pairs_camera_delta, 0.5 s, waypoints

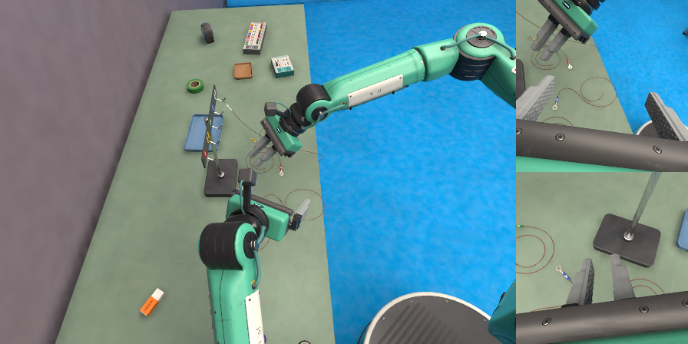R -5 -37 895, -66 60 46, -43 -80 42, 20. L 42 48 700, 42 -31 85, 89 32 -32, 110. Camera 816, -7 -60 -80

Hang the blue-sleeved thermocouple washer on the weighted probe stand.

R: position x=+16 y=+72 z=+31 rotation rx=-13.9 ry=-19.1 rz=-23.3 | L: position x=+0 y=+0 z=+0 rotation rx=+0.0 ry=+0.0 rz=+0.1
